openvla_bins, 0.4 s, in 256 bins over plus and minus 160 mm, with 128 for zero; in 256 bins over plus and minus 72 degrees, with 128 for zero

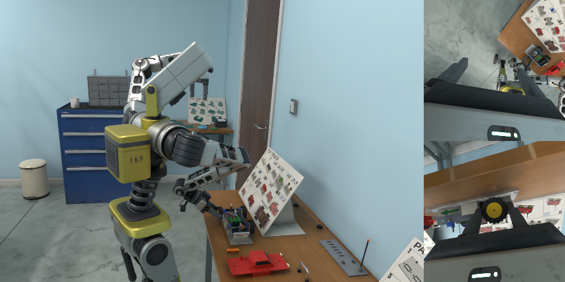R 26 320 1355, 75 59 29, -16 -27 95, 55. L -69 -227 1544, -4 96 27, 57 24 -78, 110. Base. Camera 721, 4 -96 -27

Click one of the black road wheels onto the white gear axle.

134 128 129 128 128 128 104 128 128 128 128 128 128 255 128 128 128
